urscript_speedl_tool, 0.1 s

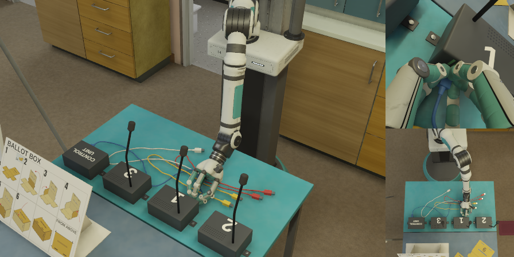R 2 1234 1140, -50 52 -69, -68 27 69, 10, tips 0 -11 145, 7 -2 143, 7 9 144, -4 15 146, -13 -11 146. Base. Camera 2053, 0 63 78, 100 1 0

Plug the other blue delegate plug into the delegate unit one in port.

speedl(in_tool([0.000, 0.000, 0.000, 0.01, 0.05, 0.00]), a=5)
rq_move(255)
set_thumb([0.000, -0.011, 0.007])
set_index([0.000, 0.000, 0.000])
set_middle([0.010, 0.014, 0.009])
set_ring([-0.007, 0.034, 0.019])
set_little([-0.028, -0.025, 0.014])
set_base([-0.003, 0.000, 0.00])
